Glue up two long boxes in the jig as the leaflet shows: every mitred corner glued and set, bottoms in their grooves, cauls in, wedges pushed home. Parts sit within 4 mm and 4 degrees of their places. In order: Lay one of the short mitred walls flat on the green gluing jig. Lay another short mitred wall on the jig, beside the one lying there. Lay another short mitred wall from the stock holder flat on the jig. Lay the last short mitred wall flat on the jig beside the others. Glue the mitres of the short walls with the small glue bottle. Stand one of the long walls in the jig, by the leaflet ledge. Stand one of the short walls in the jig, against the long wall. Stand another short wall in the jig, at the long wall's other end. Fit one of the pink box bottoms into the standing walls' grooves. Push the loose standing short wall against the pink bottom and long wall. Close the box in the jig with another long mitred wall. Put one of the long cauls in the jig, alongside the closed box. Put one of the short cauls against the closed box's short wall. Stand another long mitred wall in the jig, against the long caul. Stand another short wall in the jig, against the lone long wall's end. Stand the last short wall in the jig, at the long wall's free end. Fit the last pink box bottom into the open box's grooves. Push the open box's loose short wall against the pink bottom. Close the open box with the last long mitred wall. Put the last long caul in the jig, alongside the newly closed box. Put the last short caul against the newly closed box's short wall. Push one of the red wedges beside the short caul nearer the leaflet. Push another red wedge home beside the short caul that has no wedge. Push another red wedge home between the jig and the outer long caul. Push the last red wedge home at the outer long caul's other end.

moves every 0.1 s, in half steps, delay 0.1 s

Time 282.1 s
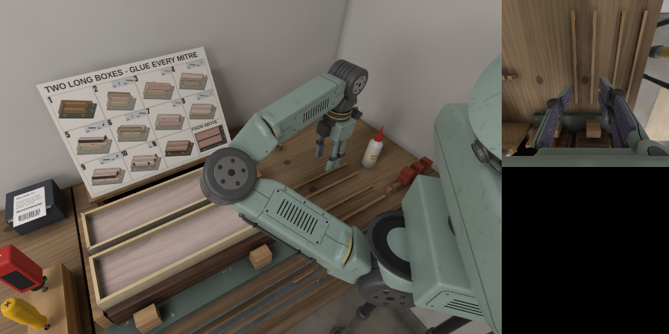C545 R558638399499600500549500413046e490593346

R617510503e552506598
R617510503e560506597
R613510503e568504589
R615510504e576512593
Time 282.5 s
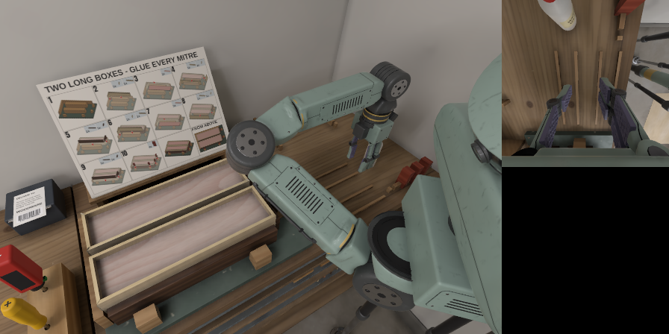C545 R582640399499600500549500413046e503593366

R617508503e584510587
R615508504e588502575
R613508503e593514573
R604508502e587518562
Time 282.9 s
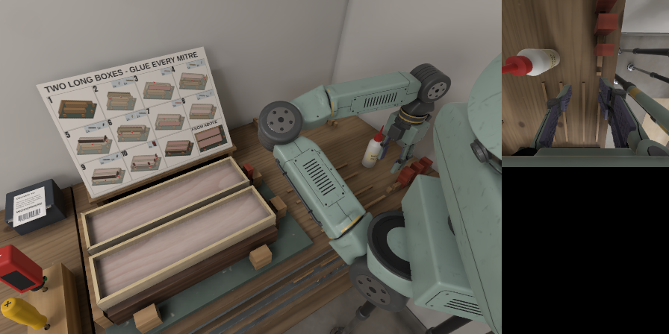C545 R606642400499600499549500413046e521595383

R567506501
R530502501
hold
hold
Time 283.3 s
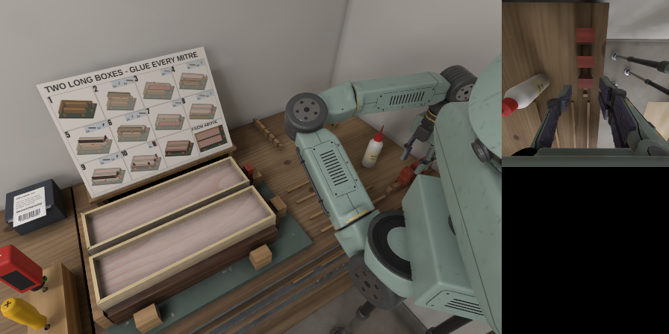C545 R618643400499600500549500413046e530596388

hold
hold
hold
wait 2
R500518500
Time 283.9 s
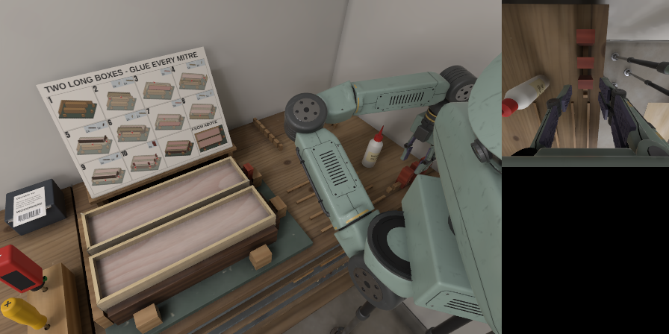C545 R618643400500600500549500413046e529596387

R500536500
R500542500
R500534500
R500520500
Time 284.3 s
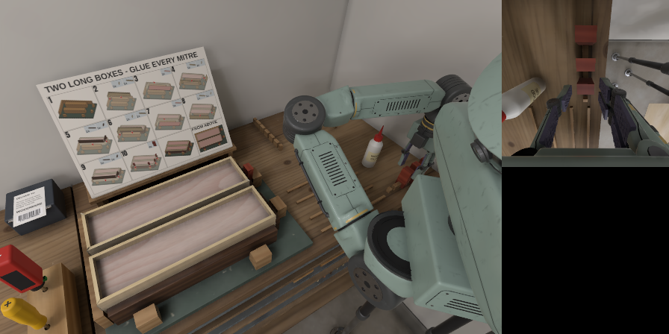C545 R618650400500600500549500413046e529599388

R500510500
hold
hold
R500500500502500499469
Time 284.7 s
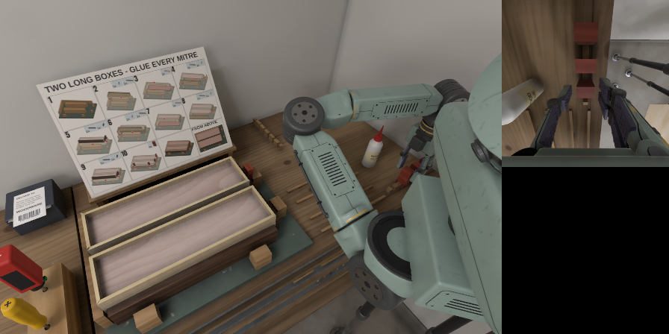C545 R618652400500600500549500413046e529599389

hold
hold
hold
hold
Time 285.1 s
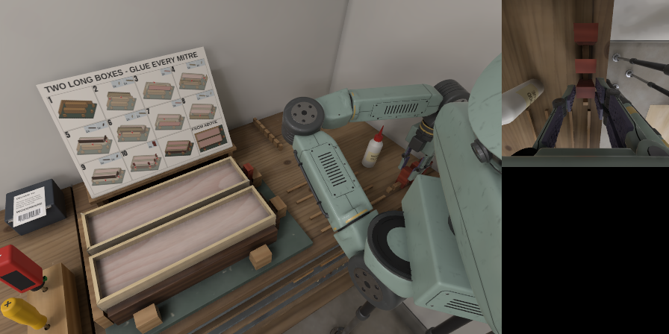C545 R618652400500600501549501413030e528599388

hold
hold
hold
hold
